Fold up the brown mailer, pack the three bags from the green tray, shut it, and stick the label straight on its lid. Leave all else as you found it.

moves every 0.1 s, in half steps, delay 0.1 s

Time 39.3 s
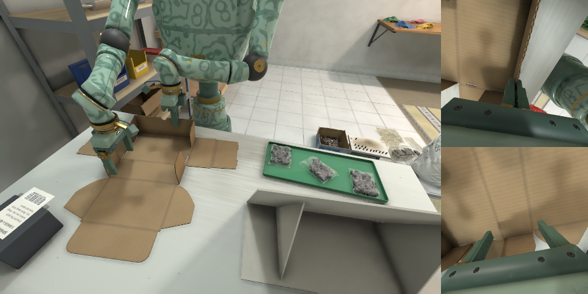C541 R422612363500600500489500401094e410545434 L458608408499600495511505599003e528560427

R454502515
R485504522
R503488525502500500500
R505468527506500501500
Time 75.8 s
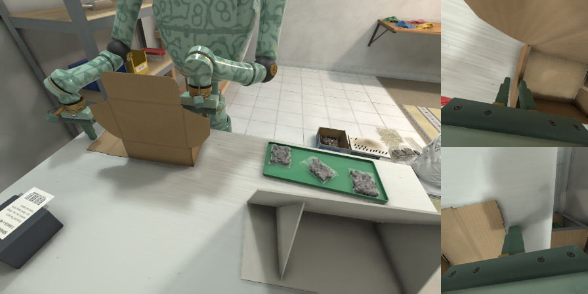C541 R378622402504600499402504517000e395562472 L483600385496599486402499518020e539565436

R531502490
R518502493499498496500
R518488493497498485500
R520472494495498475500
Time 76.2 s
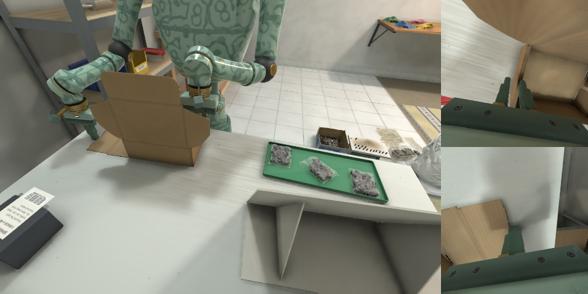C541 R380621401507600499402507517000e395563472 L483600385497599486402499518019e539565436

R522462492494498468500
R524462491494500468500e502498490
R526464491494500468500
R531466490494498470500
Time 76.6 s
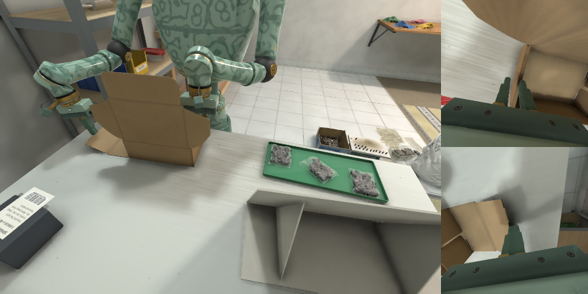C541 R383613401527596495405527517000e395562471 L483601385497599486402499518020e539565436

R535470491497498475500
R539472489498500481500
R541478490497500485500
R545484491496500487500
